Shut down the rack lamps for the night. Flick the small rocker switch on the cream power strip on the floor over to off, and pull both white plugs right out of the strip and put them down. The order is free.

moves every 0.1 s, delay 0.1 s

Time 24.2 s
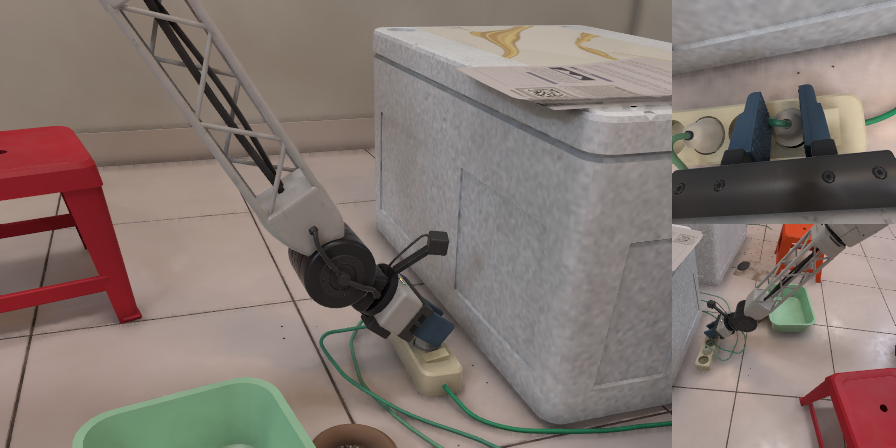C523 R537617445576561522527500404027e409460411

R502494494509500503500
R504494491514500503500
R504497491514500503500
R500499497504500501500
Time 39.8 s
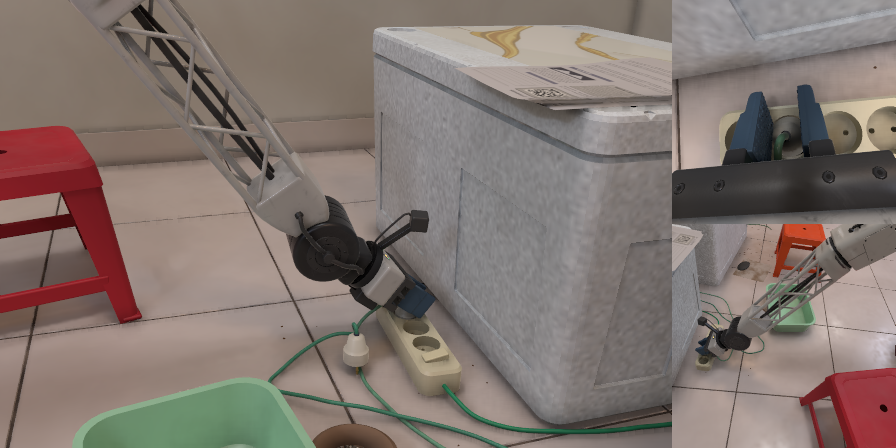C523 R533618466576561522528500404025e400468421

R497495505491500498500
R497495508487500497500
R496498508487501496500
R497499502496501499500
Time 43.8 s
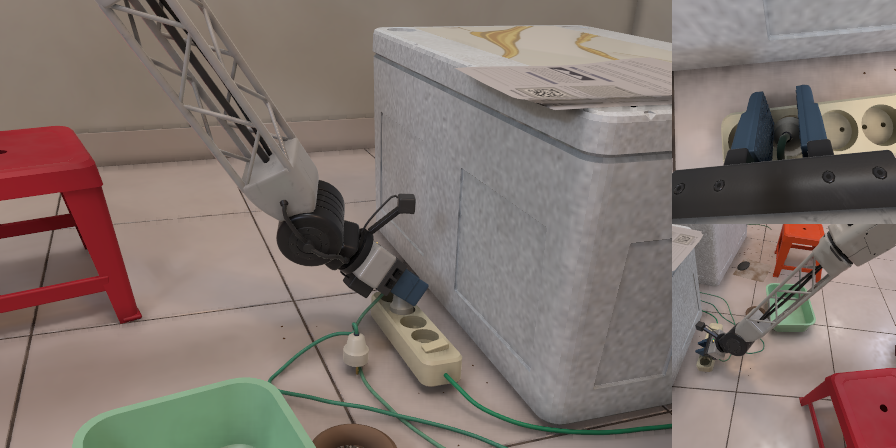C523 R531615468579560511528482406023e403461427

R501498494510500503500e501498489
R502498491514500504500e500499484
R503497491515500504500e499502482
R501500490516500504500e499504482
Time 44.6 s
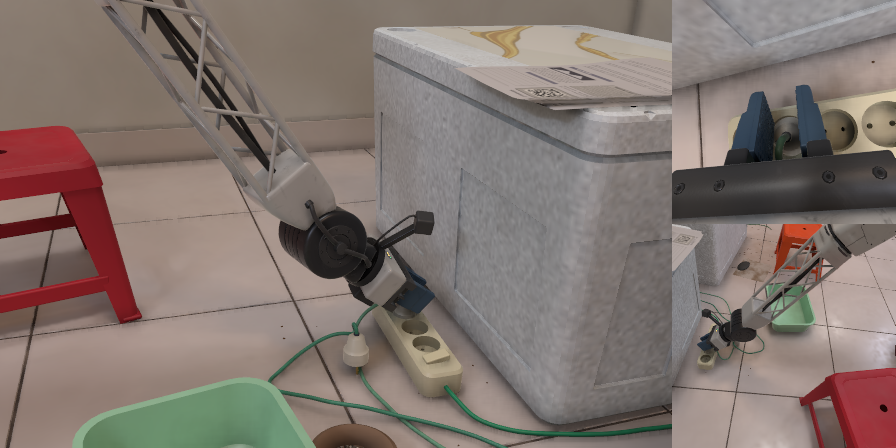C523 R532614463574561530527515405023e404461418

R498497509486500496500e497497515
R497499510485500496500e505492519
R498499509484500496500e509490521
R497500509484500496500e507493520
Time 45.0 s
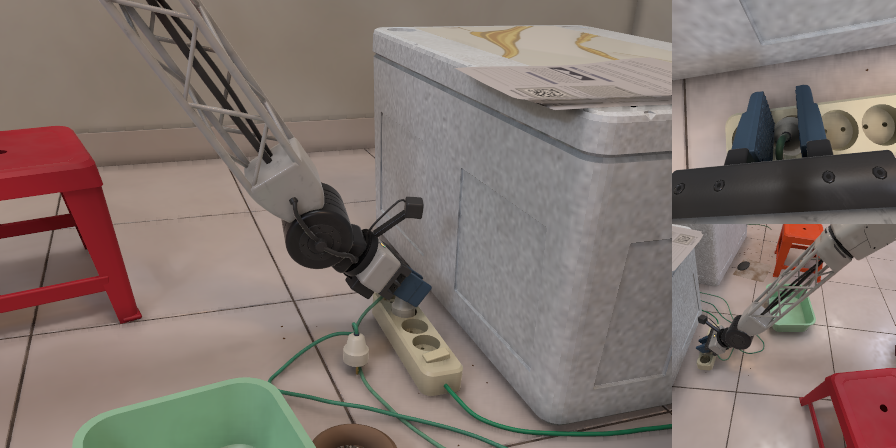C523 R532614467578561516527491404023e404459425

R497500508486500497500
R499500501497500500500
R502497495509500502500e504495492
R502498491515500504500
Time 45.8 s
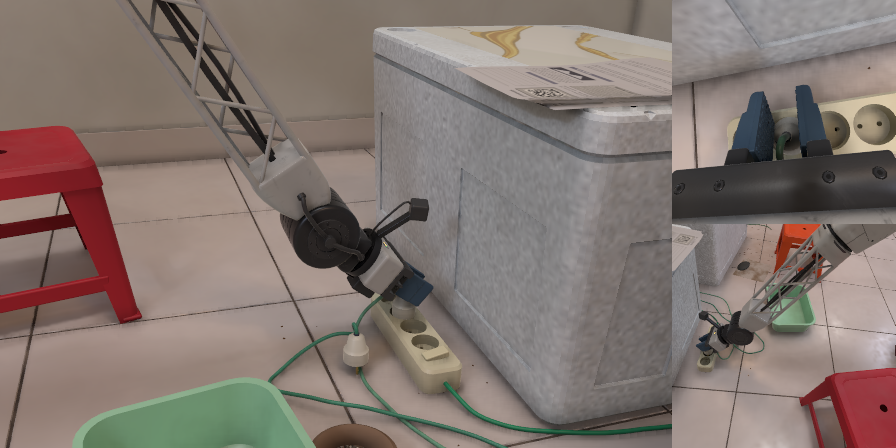C523 R533612464574561528527511404023e406457420

R499501497506499501500
R497500503494500498500
R498498507488500497500
R498497507487500497500
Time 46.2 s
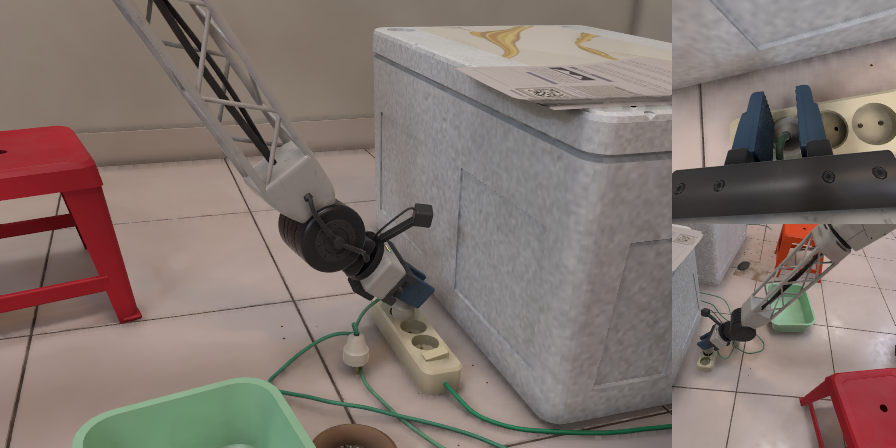C523 R532612464574561528527510404023e406457420

R499497505491500498500
hold
hold
R500500500
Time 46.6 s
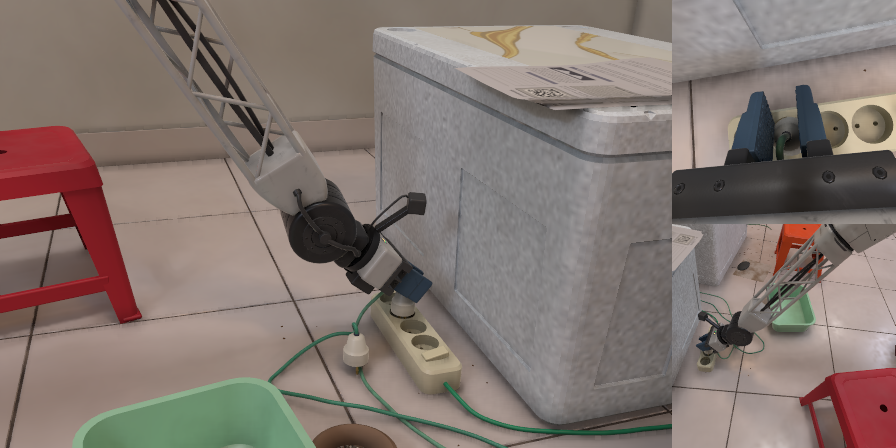C523 R532611465576562522528500404023e405456423

R500499500
R499489500
R496479501500499501500
R481484504498497505500
R462498507496496510500
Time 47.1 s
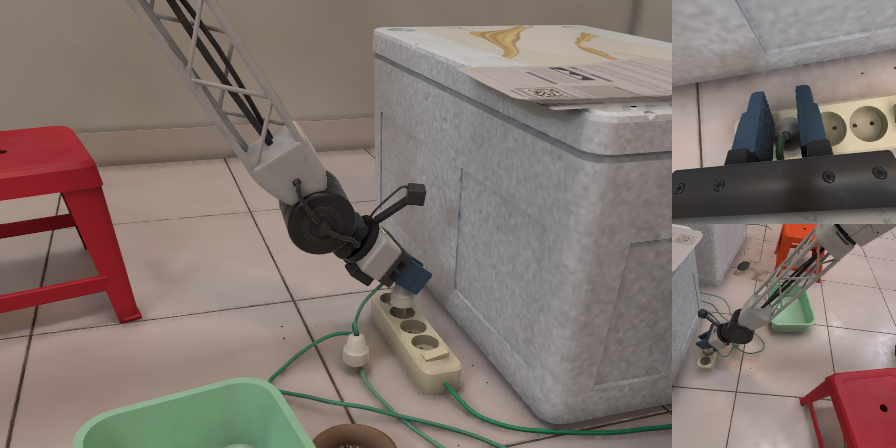C523 R530606466575563522529500404023e407446424

R454508508496495513500
R457512508496495514500
R469519505496496512500
R484525502497498509500
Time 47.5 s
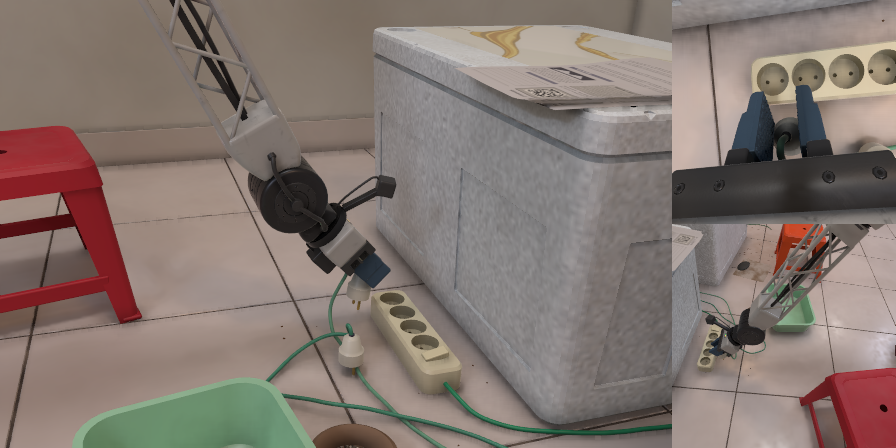C523 R514608468562575523534500406023e406438428

R494526500498499508500
R498523500498500506521
R499514500
R499505500499500501500
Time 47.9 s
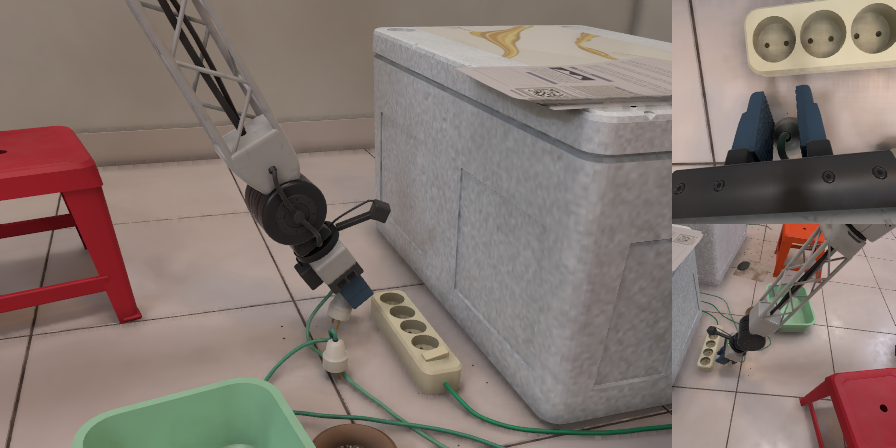C523 R510619469553582521536500407023e405445428

hold
hold
hold
hold
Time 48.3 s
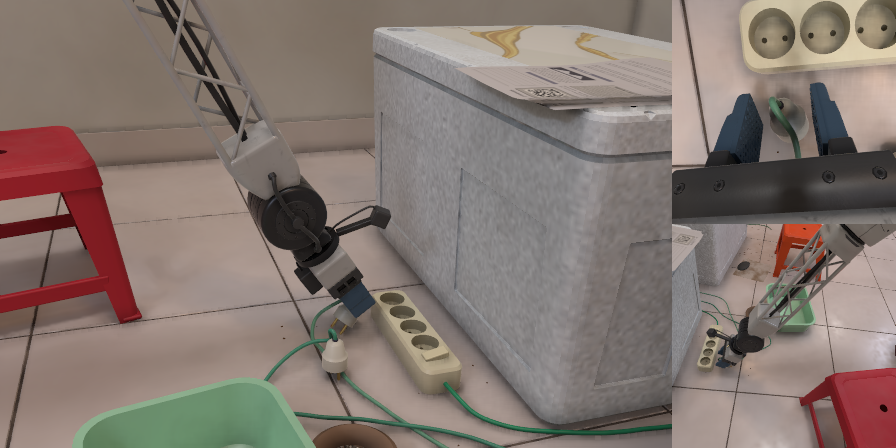C523 R509620469552583520536500407044e405446428

hold
hold
hold
R500487500500500502500
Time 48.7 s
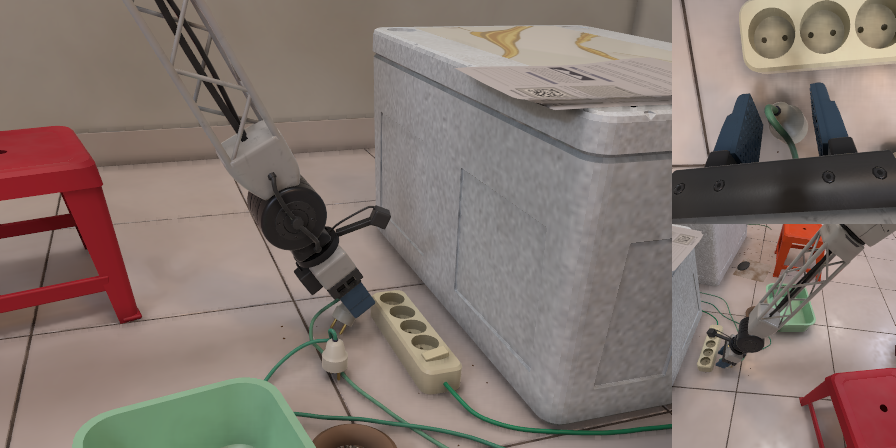C523 R509620469552583520536500407044e405446428

R500474498499500503460
R506466489498501504460
R508471477498503506460e505471487
R514480466498504507500e499488477
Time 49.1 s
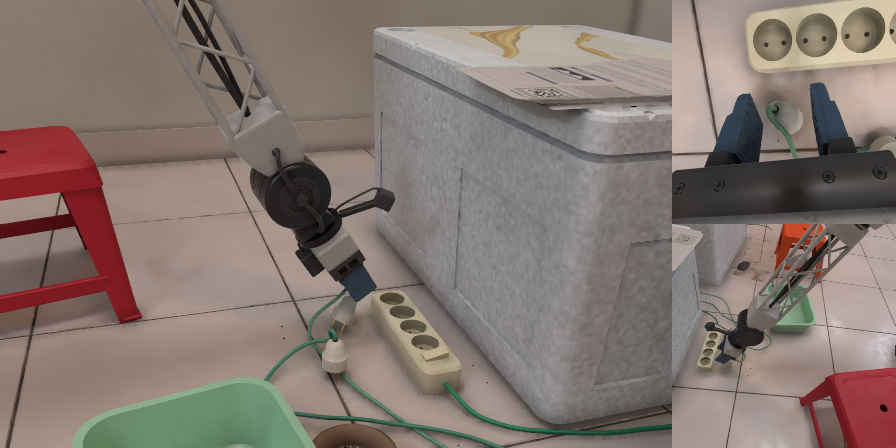C523 R510611467549585519536500407044e407436428

R516492459498504507500e499501473
R514498463498504505469e504504477
R511499473499503504500
R507499485499502502500
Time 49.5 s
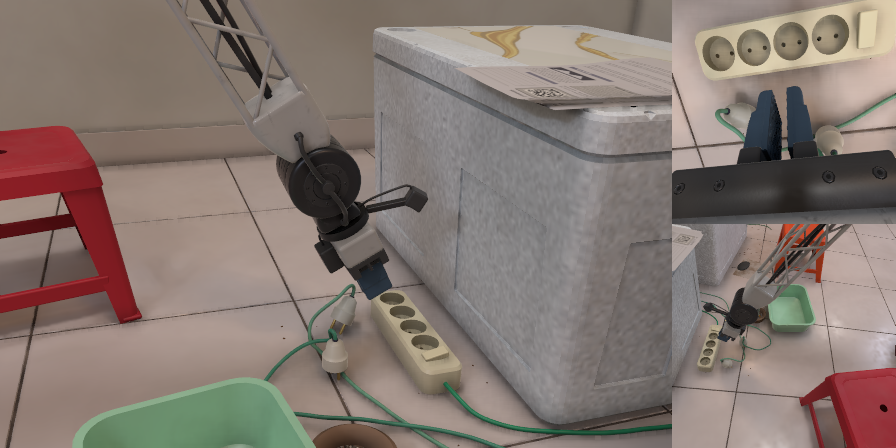C523 R516606451542590513530500404000e409434416

hold
R499500500
hold
R500500500
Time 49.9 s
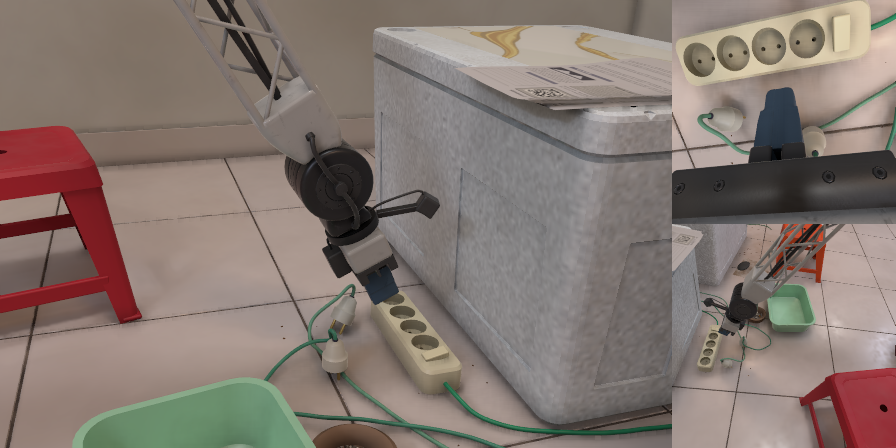C523 R518606448541591512528500404000e409434416

hold
R507502497500501501500
R518505492
R528507488500502502500
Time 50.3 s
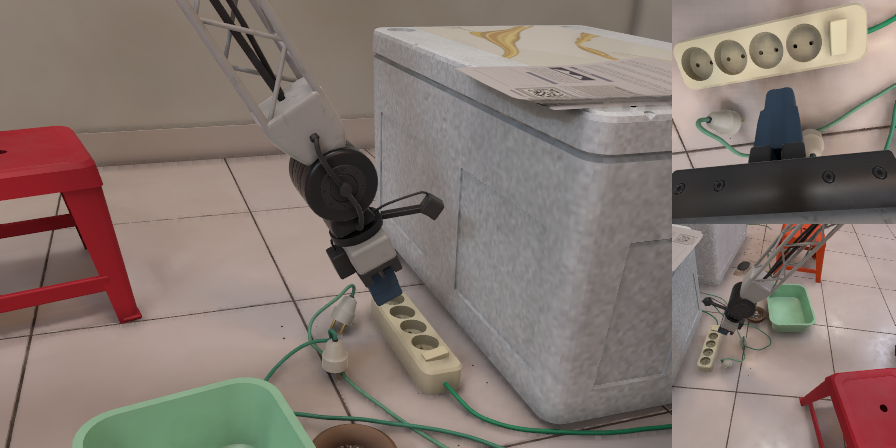C523 R521607446540591511528500404000e410437414

R533508486500503502500e499536487
R535508485499503502500e497541486
R529511487
R526511489500501501500
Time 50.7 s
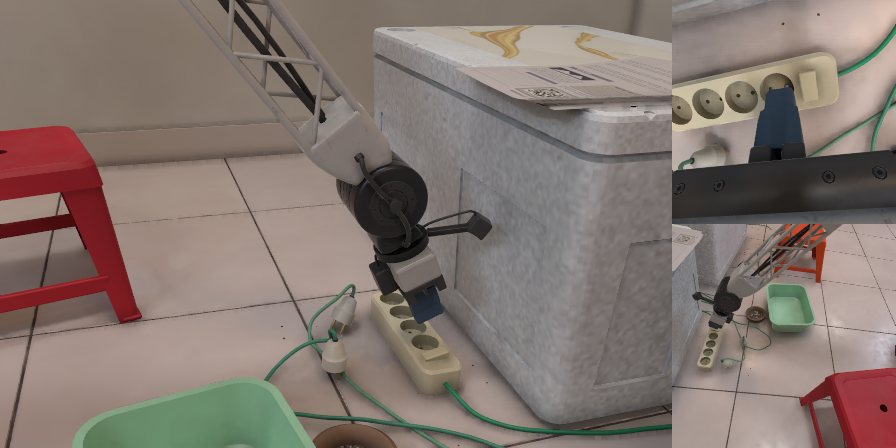C523 R535610440537592509524500403000e410453409

R520513490500501501500
R512515494
R503518499
R500515501
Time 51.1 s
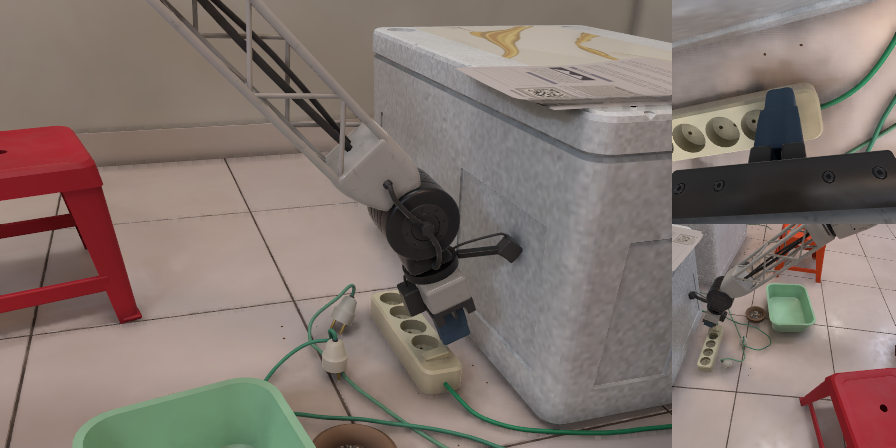C523 R541616438536593509523500403000e409464407

R500509501e500509501
R500505500e502502501
R500503500500501500500
hold
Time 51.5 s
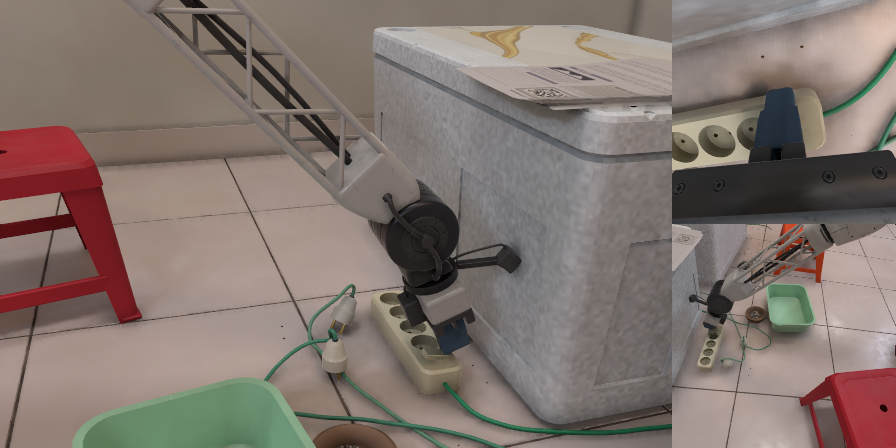C523 R541619438536593509523500403000e409469407

R499503500500500500500
hold
hold
R497490499e511473503
R494478499500500500540e520449505
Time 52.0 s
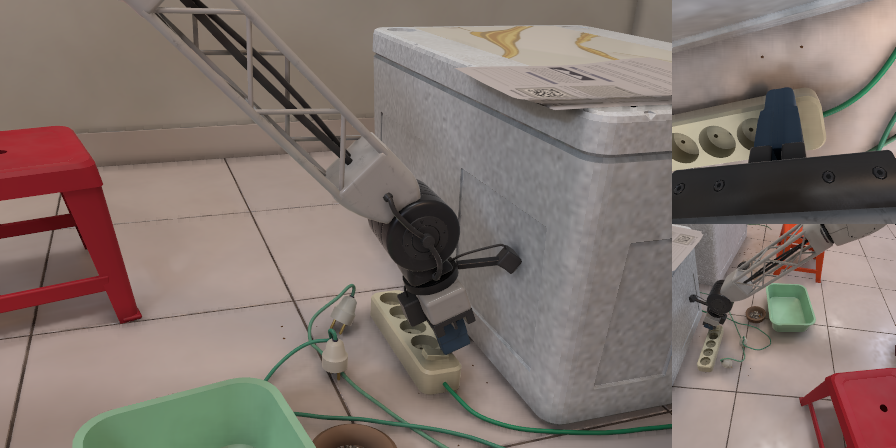C523 R541619438536593509523500403000e409469407

R489471502500500500540e520439507
R480475503500499501540
R477476505500499501540
R472478507500499501540
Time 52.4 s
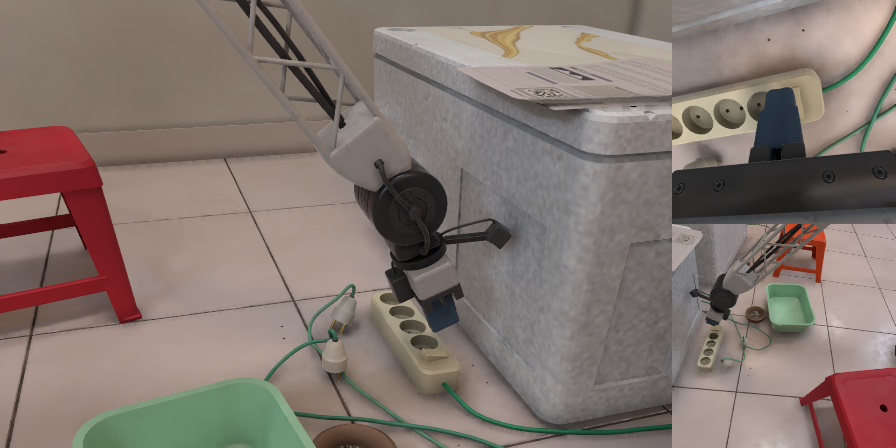C523 R535608438536593509524500403003e417441410

R465481508499498502540
R462480509499498502540
R460480511500498502540
R463482510500498502540
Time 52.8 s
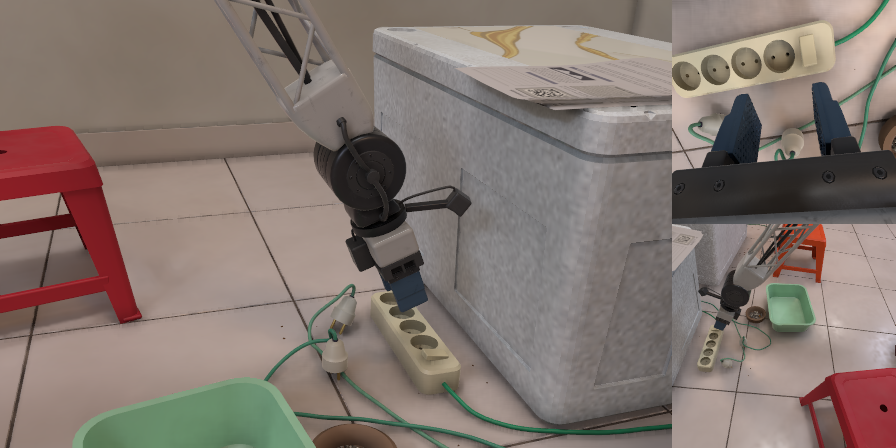C523 R522600441535593509526500403054e417426413

R471486507499498501500
R483492504
R493498502500499501500
hold
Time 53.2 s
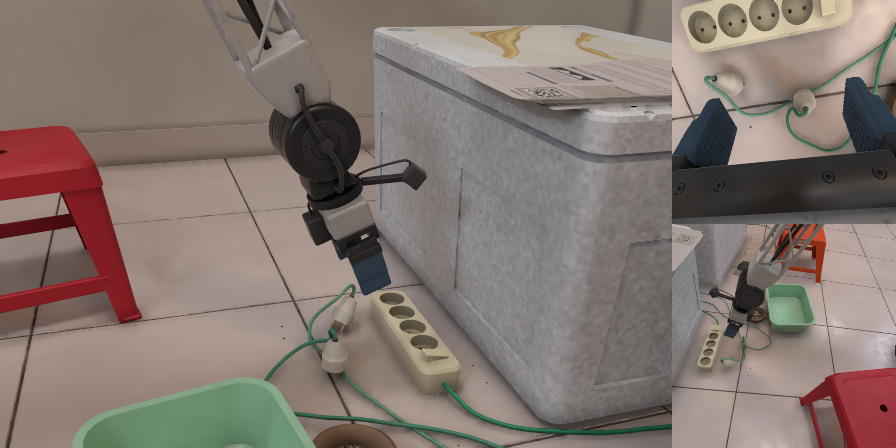C523 R509594444534594509528500404094e415413417

hold
hold
hold
hold
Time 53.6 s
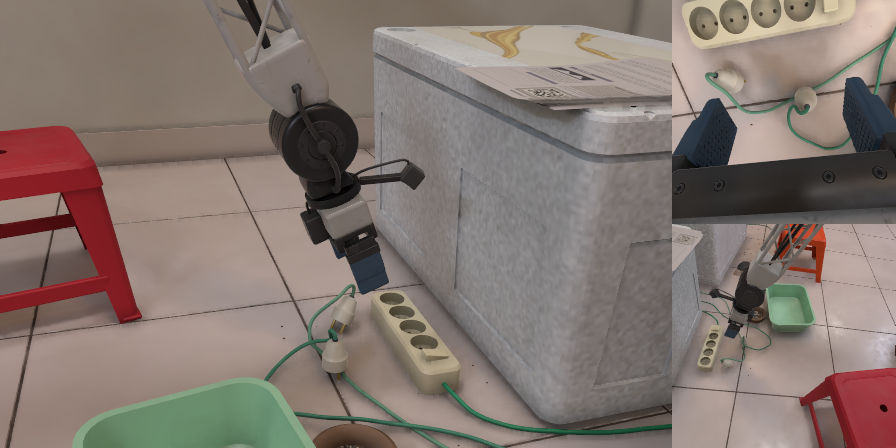C523 R509594445533594510529500404094e415413417

hold
hold
hold
hold
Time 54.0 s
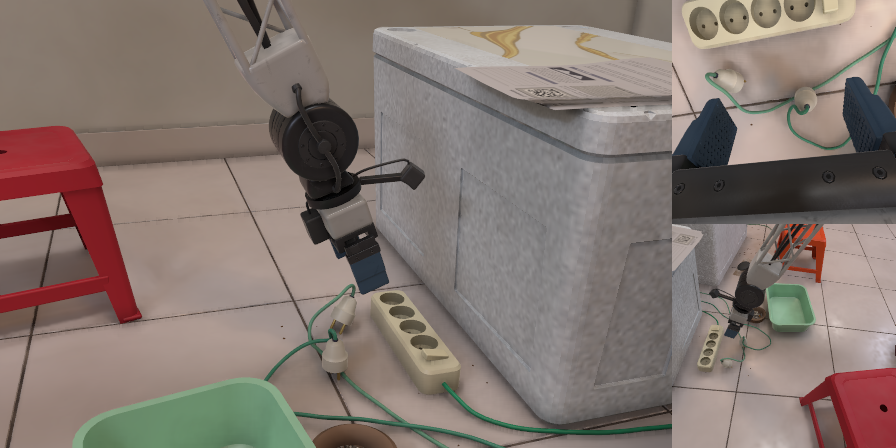C523 R509594445533594510529500404094e415413417

hold
hold
hold
hold
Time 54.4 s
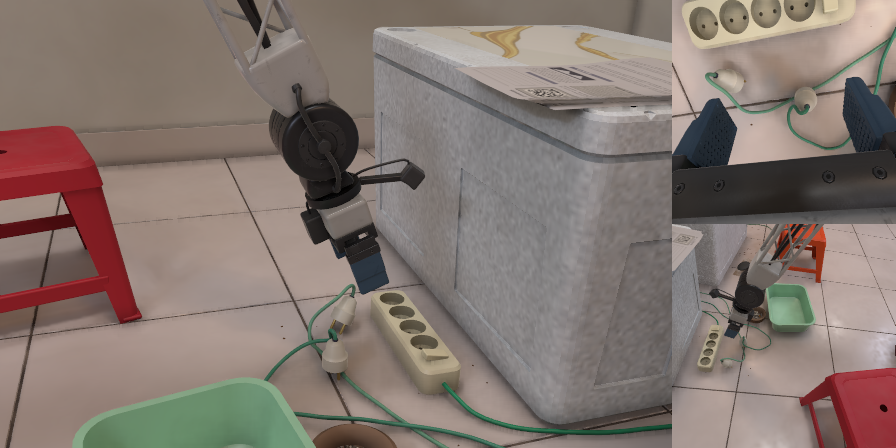C523 R509594445533594510529500404094e415413417

done
